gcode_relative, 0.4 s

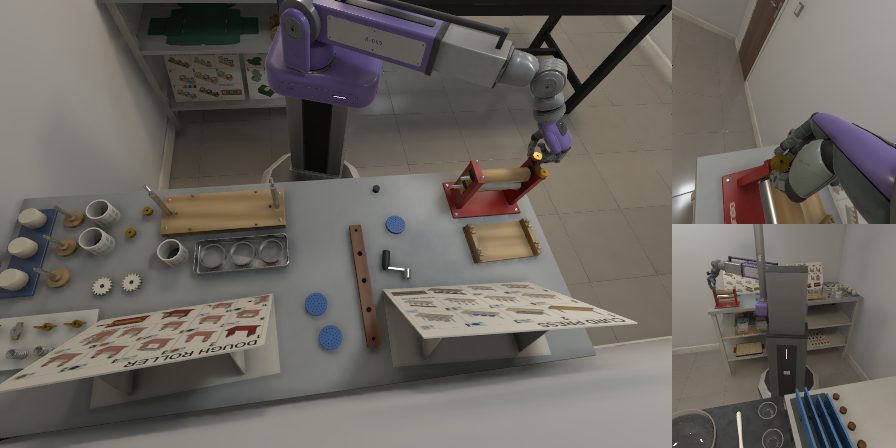R 263 688 1039, -1 -1 -100, 48 88 -1, 17, tips 14 31 122, 24 63 122, 7 62 122, -8 29 64, -17 31 56. Base. Camera 903 176 1705, -44 -1 -90, -16 98 7

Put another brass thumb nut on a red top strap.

G91 G1 X0.0 Y0.3 Z0.0 A0.4 B-0.1 C-47.5 S2.1
M100 (thumb) 1.3 0.5 -0.6
